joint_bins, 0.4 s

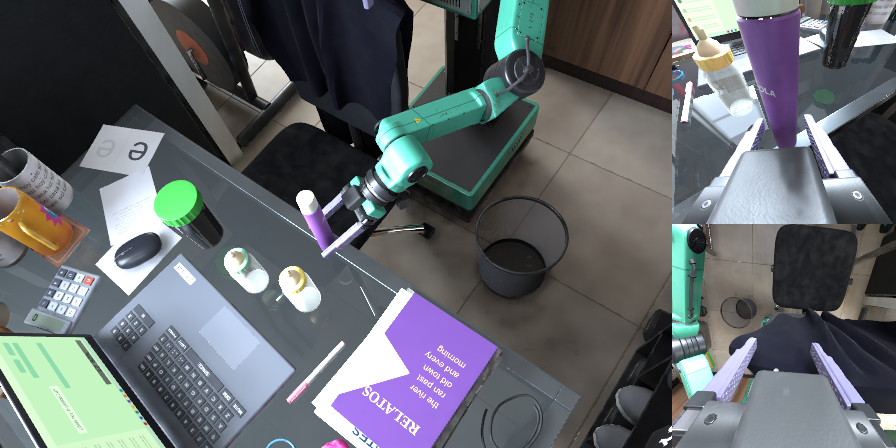R joints 152 2 -132 54 -22 106 -143, 391 12 1077, 0 0 -100, 0 -100 0, 80. L joints 64 30 -48 66 62 -45 -5, 749 174 838, 76 -40 -51, -46 -89 0, 58. Torso joints 567. Camera 955 602 1697, -25 -43 -87, -62 76 -20

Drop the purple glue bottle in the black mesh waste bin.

128 128 128 128 128 128 128 255 134 117 126 109 131 133 118 30 128
